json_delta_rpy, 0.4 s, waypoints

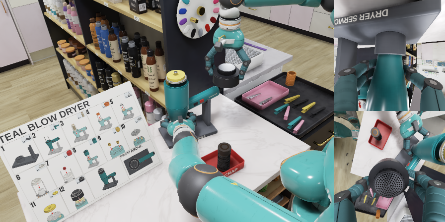R 414 -361 279, 1 0 -100, 100 -5 1, 75, tips 0 -48 146, 12 45 147, -12 44 147. L 571 -313 84, 50 -80 -34, 85 53 1, 51, tips 0 34 145, 12 -32 147, -12 -35 147. Base. Camera 197 410 735, 40 -69 -60, -89 -45 -8

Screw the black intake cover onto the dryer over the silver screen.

{"right": {"position": {"x": 77.9, "y": 18.2, "z": 52.0}, "rotation": {"roll": 0.0, "pitch": -0.1, "yaw": 6.6}, "grip": 0.48, "thumb": {"thumb_x": 0.0, "thumb_y": 30.4, "thumb_z": -4.8}, "index": {"index_x": 0.0, "index_y": -24.0, "index_z": -3.0}, "middle": {"middle_x": 0.0, "middle_y": -25.0, "middle_z": -4.0}}, "left": {"position": {"x": -0.4, "y": 0.6, "z": 0.5}, "rotation": {"roll": 0.0, "pitch": 0.0, "yaw": 0.1}, "grip": 0.29, "thumb": {"thumb_x": 0.0, "thumb_y": -28.7, "thumb_z": -8.9}, "index": {"index_x": 0.0, "index_y": 20.7, "index_z": -5.0}, "middle": {"middle_x": 0.0, "middle_y": 23.8, "middle_z": -5.9}}, "base": {"forward": -0.2, "left": -0.1, "turn_left": 0.0}}
